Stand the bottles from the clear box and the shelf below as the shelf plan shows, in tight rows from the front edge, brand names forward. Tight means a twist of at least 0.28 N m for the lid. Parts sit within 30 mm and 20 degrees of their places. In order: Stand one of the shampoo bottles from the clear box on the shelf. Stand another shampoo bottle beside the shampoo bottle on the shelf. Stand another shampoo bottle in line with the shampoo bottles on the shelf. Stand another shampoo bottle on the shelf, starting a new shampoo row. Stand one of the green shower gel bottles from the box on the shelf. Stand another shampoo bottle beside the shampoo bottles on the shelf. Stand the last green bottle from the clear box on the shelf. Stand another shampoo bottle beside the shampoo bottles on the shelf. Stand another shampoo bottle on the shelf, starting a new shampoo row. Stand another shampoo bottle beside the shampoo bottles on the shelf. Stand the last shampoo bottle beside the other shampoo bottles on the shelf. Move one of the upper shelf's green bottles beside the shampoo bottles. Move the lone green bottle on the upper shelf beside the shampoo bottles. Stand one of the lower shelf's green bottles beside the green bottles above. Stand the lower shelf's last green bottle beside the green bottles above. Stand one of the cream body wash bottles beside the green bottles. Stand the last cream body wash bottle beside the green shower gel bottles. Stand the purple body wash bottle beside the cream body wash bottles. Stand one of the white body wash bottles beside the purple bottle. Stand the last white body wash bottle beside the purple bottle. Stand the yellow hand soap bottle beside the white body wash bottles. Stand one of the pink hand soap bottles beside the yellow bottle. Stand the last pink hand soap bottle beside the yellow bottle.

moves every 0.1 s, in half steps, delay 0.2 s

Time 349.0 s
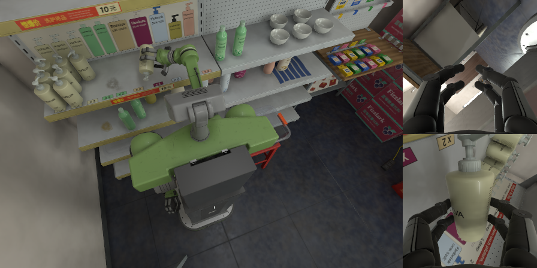C562 R430672448413538532455414477065t518461646i518542646m482541646r482462646e509716398 L454855285520519404565571527020t518518646i518482647m482482647r482518647e453774315

R435506479442508520500
R433504478442508520500
R435504481442508520500
R437504481442510518500
R436506483440512518500
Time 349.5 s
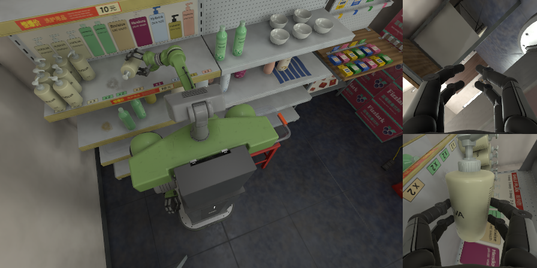C562 R412675442408535518471409528065t518461646i518542646m482541646r482462646e503714397 L454855285520519404565571527020t518518646i518482647m482482647r482518647e453774315

R436504483440512518500
R436508483442514518500
R438506484442514518500
R436508483441514516500
R436508485443516516500
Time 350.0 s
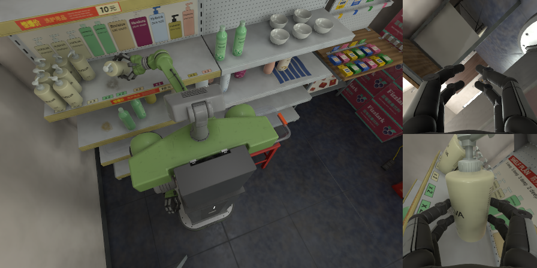C562 R394678438405529511489434574065t518461646i518542646m482541646r482462646e497712395 L454855285520519404565571527020t518518646i518482647m482482647r482518647e453774315

R438510486443516516500
R438512484442516518500
R439512482444516519500
R446512484451516517500
R460508488461512513500
